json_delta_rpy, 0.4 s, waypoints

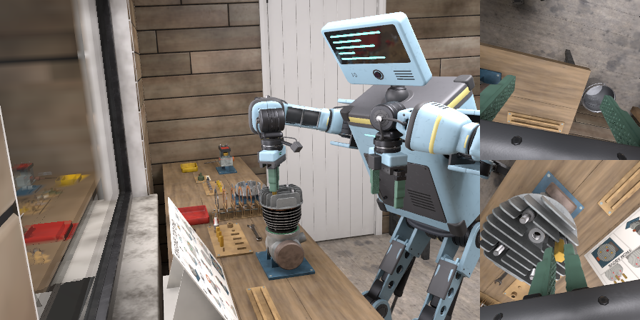R 517 -121 278, 0 0 -100, 81 58 0, 12. L 389 205 302, 0 -1 -100, 34 94 -1, 110. Base. Camera 1253 959 672, -48 -84 -23, -86 51 -6

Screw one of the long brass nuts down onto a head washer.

{"right": {"position": {"x": -0.9, "y": -0.4, "z": 0.0}, "rotation": {"roll": 0.0, "pitch": 0.0, "yaw": 0.7}, "grip": 0.20}, "left": {"position": {"x": -0.1, "y": 0.0, "z": 0.0}}, "base": {"forward": -0.2, "left": -0.1, "turn_left": 0.0}}
